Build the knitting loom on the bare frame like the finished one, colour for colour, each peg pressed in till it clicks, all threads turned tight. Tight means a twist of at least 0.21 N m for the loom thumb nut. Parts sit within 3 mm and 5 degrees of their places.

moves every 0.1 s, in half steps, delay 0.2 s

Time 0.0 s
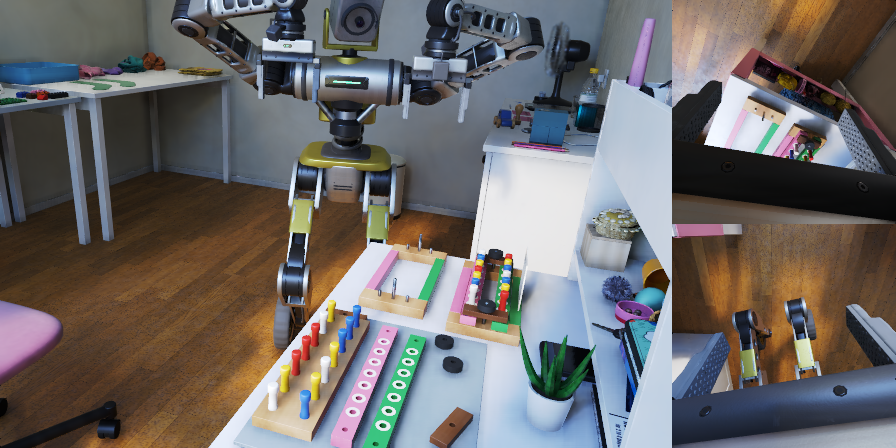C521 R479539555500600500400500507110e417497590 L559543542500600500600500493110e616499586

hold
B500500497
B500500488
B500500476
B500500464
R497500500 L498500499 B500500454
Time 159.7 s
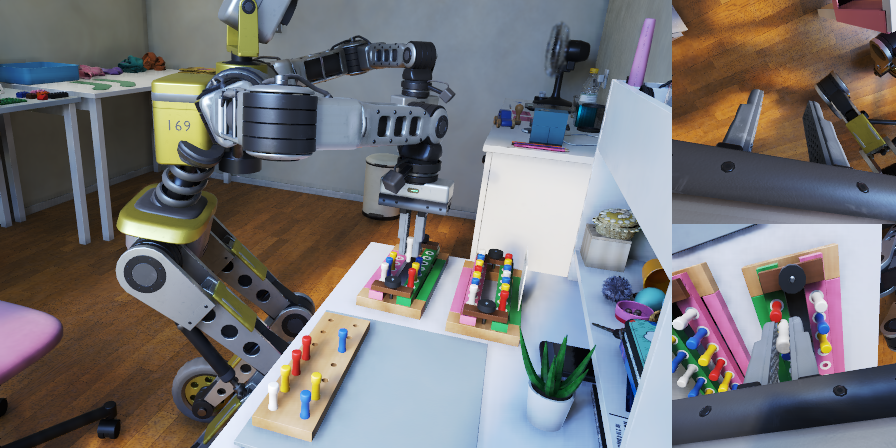C521 R541586457500600500407500535012e490525403 L551566562500600500419500441039e518518625

R530528558
R515536530
R506532509
R501520498
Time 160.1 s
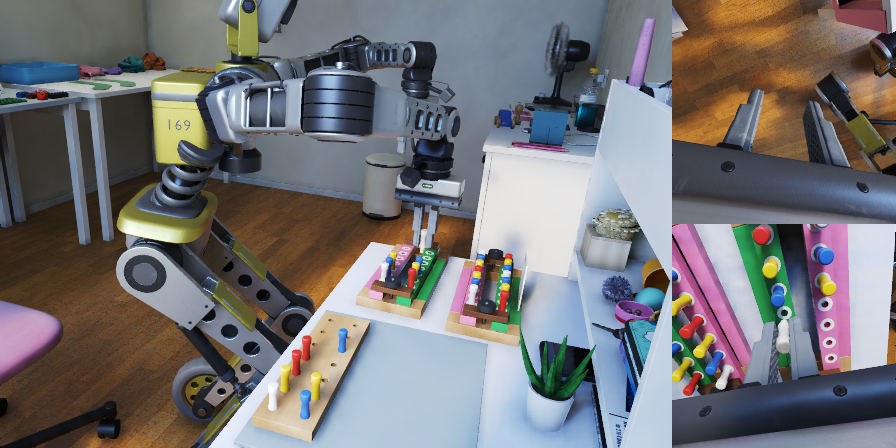C521 R549590472500600500406500535012e507521414 L551566562500600500419500441039e518517625

hold
hold
hold
hold
R500510500
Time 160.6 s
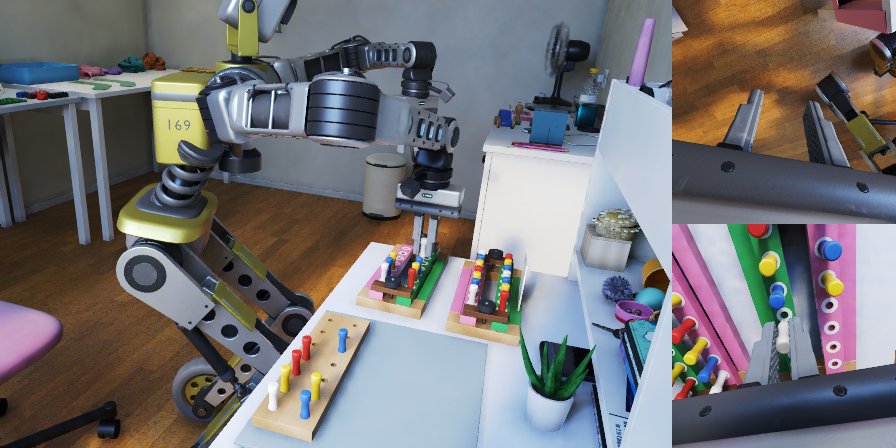C521 R549593472500600500407500535012e508522414 L551566562500600500419500441039e518517625

R500520500
R500522500
R500518500
R500516500
R500514500
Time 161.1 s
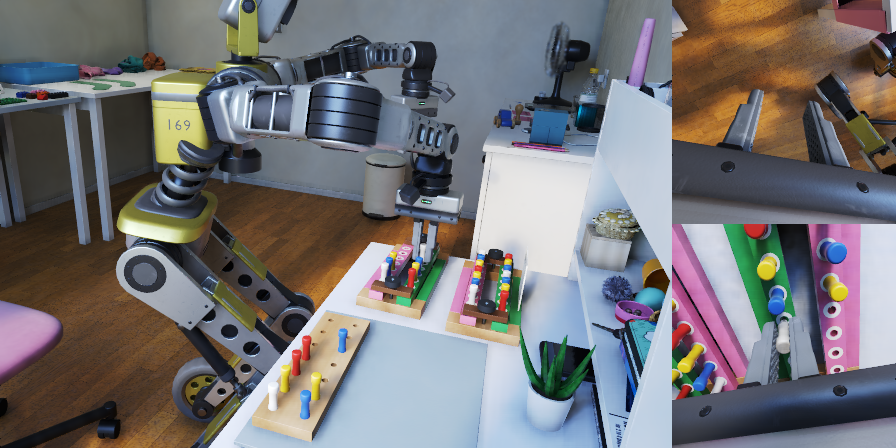C521 R549596472500600500406500535012e509524415 L551566562500600500419500441039e518517625

hold
hold
hold
R498514499
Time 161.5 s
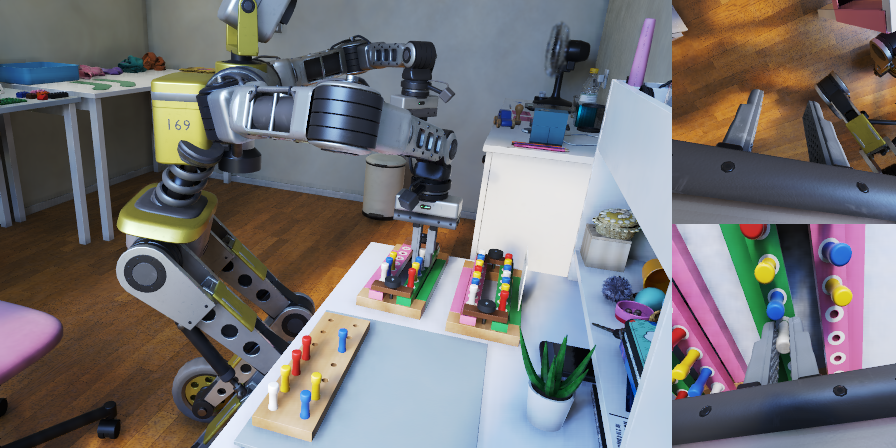C521 R549598472500600500406500535012e509524415 L551566562500600500419500441039e518517625

R498522499
R500526497
R498528496
hold
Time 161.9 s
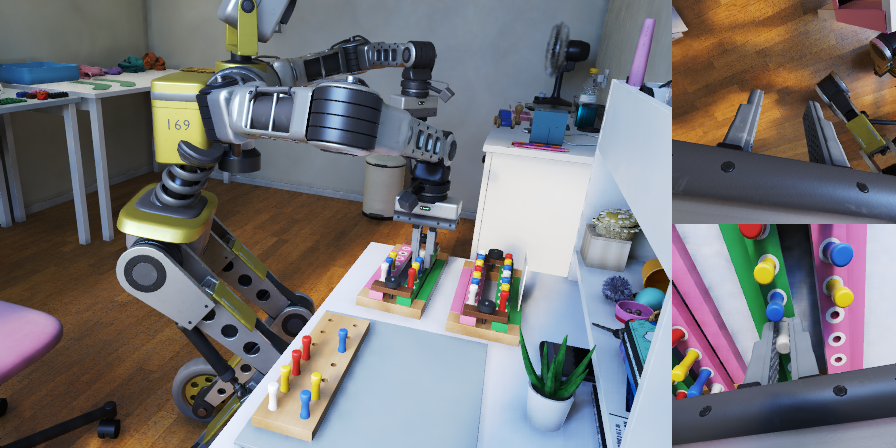C521 R549599472501600500406501535012e509525415 L551566562500600500419500441039e518517625

R498518496
R500510497
R498502499
R498500499
hold
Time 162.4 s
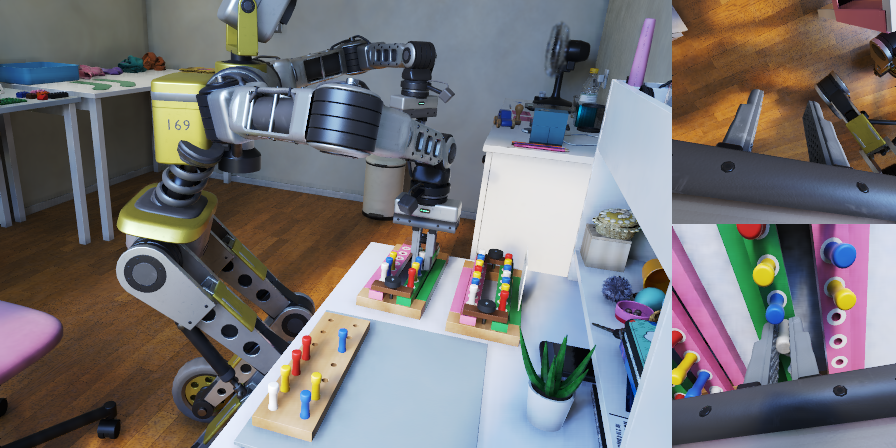C521 R549600472501600500406500535012e509525415 L551566562500600500419500441039e518517625

hold
hold
R500498500500500500512
hold
hold
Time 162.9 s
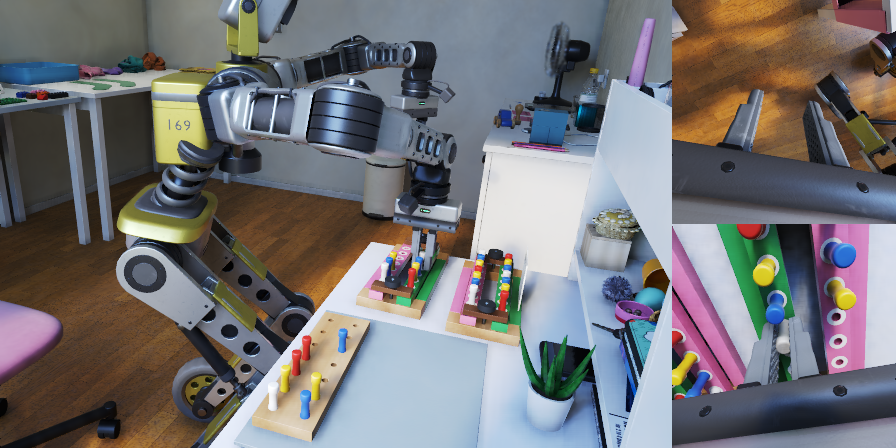C521 R549600472500600500406500535012e509525415 L551566562500600500419500441039e518517625

R500500500
R500496500
R500478500e497484500
R498456496
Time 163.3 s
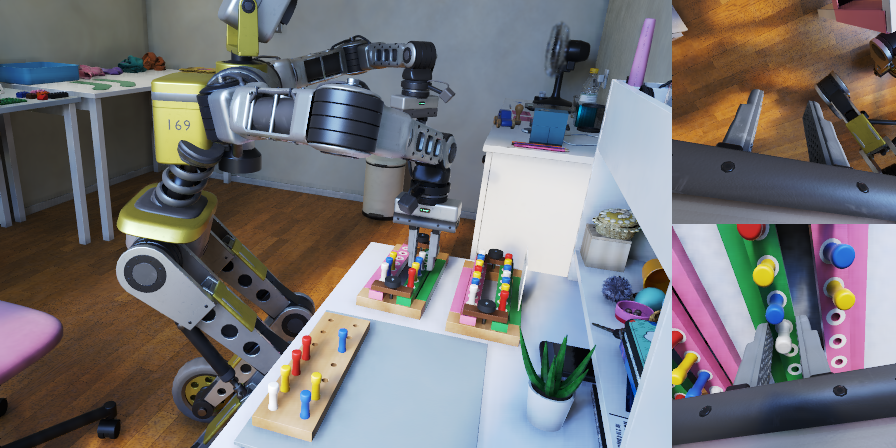C521 R549600472500600500406500535024e509525415 L551566562500600500419500441039e518517625

R485444477
R467448453
R454470433
R445494422
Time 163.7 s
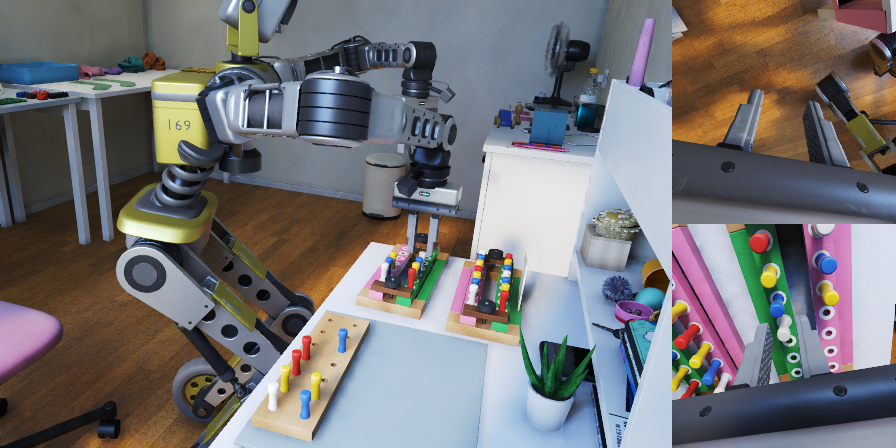C521 R547590468501600500406501535024e506522412 L551566562500600500419500441039e518517625

R442504415499500502500
R442506415
R442506415
R442504415
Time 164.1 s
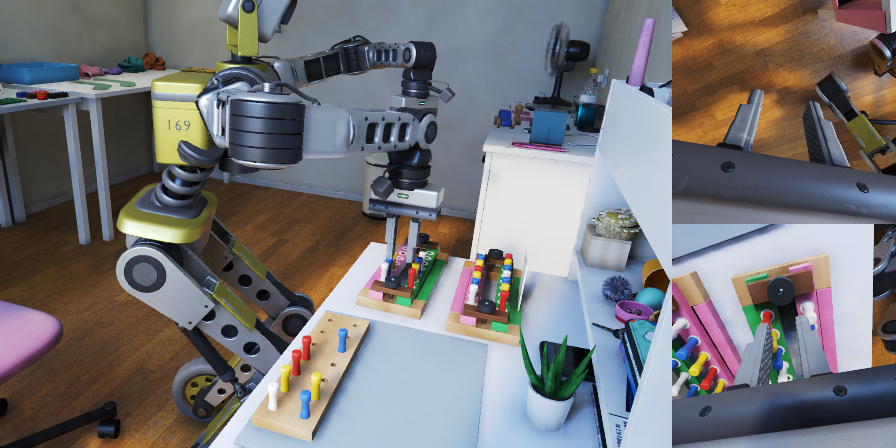C521 R535588451501600500406500535024e486527402 L551566562500600500419500441039e518517625

R442504415
R442506415e391552502
R441506414
R442506415
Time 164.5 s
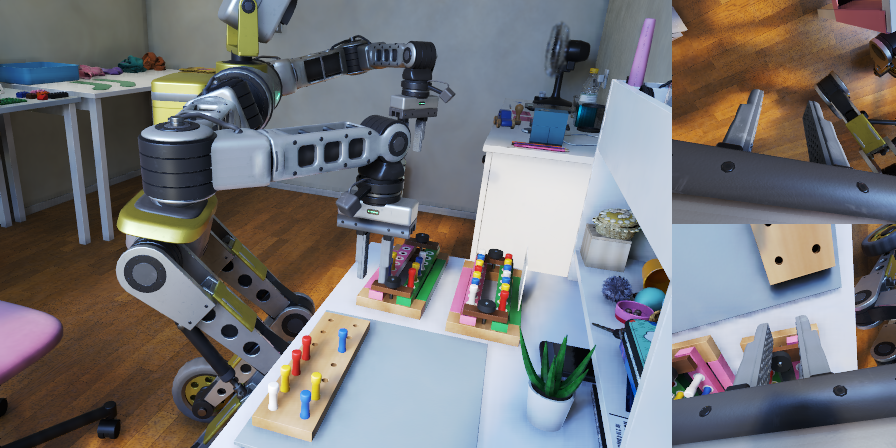C521 R522589433501600500406500535024e462536397 L551566562500600500419500441039e518517625

R442504415
R442504415
R447506423
R454506433
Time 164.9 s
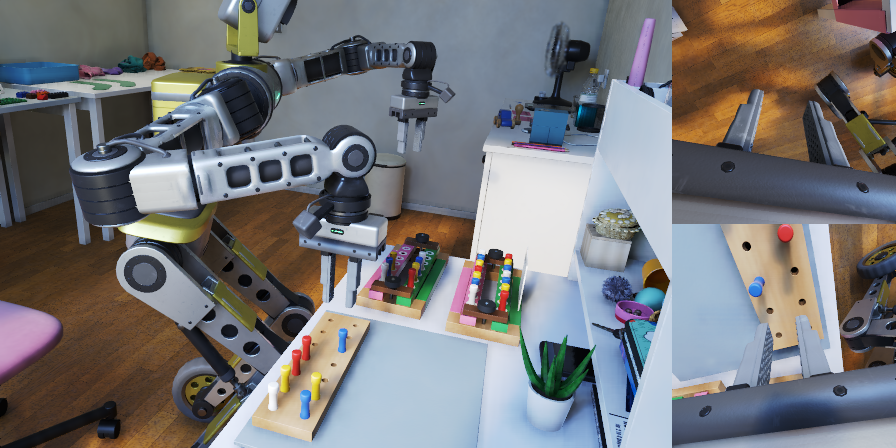C521 R509590415501600500406500535024e441546401 L551566562500600500419500441039e518517625

R471514455
R486522475
R494516491
hold
